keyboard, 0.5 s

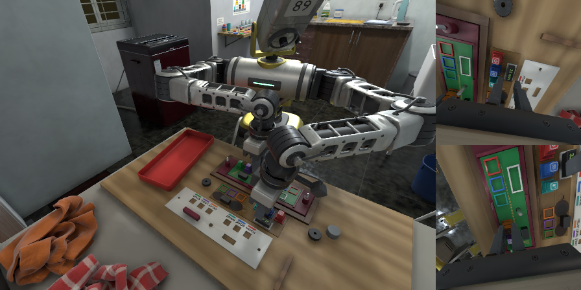R 108 443 478, 0 100 0, -59 0 -80, 13. L 96 441 323, -11 99 8, -60 0 -80, 23. Base. Camera 508, -2 60 80, 100 3 0

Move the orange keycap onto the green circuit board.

R> x6 L> d5 s6 k4 l5
